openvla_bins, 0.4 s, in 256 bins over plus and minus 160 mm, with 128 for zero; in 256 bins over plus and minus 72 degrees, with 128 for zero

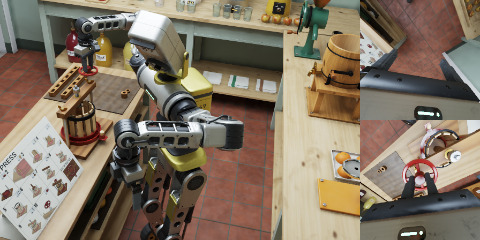R -427 -243 1850, -6 80 60, -53 49 -70, 27. L -146 202 1132, -5 80 60, 46 55 -70, 110. Base. Camera 1273, 5 -80 -60

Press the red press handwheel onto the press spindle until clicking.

103 160 75 129 113 117 3 128 128 128 128 128 128 255 128 128 128
